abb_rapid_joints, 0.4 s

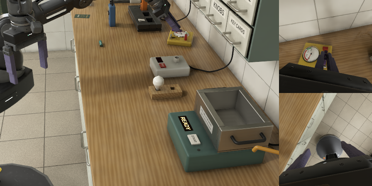R joints -43 14 -3 99 -15 80 44, 392 2 216, 0 0 -100, 0 -100 0, 110. L joints 51 48 -41 37 58 54 -71, 442 873 86, 55 35 -76, 36 -92 -17, 12. Torso joints 557. Camera 1221 -664 794, -45 71 -54, 83 55 3
T_ROB_R: MoveAbsJ [-42.9,14.3,-3.0,99.1,-14.7,80.0,44.1], vmax, fine, tool0;
T_ROB_R: g_MoveTo 110.0;
T_ROB_L: MoveAbsJ [51.2,48.5,-41.2,37.2,57.9,53.9,-70.6], vmax, fine, tool0;
T_ROB_L: g_MoveTo 11.8;
Set_torso [556.5];

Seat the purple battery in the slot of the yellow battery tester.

T_ROB_R: MoveAbsJ [-42.9,14.3,-3.0,99.1,-14.7,80.1,44.1], vmax, fine, tool0;
T_ROB_L: MoveAbsJ [52.2,51.0,-40.7,34.9,58.4,51.9,-69.8], vmax, fine, tool0;
T_ROB_L: g_MoveTo 0.2;
